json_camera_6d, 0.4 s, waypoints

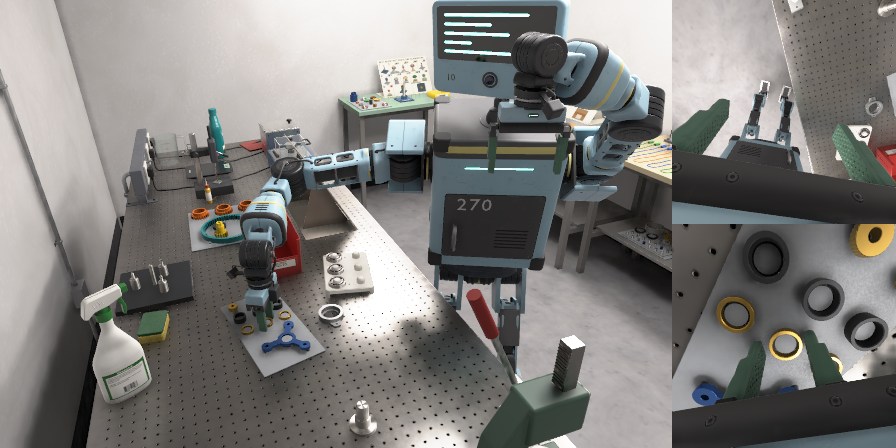R -185 257 1301, 5 88 48, 21 -48 85, 42. L 364 -111 948, 5 89 46, -98 -4 18, 110. Base. Camera 833, -5 -89 -46
{"right": {"position": [-0.185, 0.257, 1.301], "rotation": [-0.976, -0.054, 0.212, 0.211, -0.475, 0.854], "gripper": 0.042}, "left": {"position": [0.364, -0.111, 0.948], "rotation": [-0.178, 0.460, -0.870, -0.983, -0.036, 0.182], "gripper": 0.110}, "base": [0.000, 0.000, 0.000]}

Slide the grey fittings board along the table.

{"right": {"position": [-0.183, 0.260, 1.297], "rotation": [-0.976, -0.054, 0.211, 0.211, -0.478, 0.853], "gripper": 0.023}, "left": {"position": [0.364, -0.111, 0.948], "rotation": [-0.178, 0.460, -0.870, -0.983, -0.036, 0.182], "gripper": 0.110}, "base": [0.000, 0.000, 0.000]}
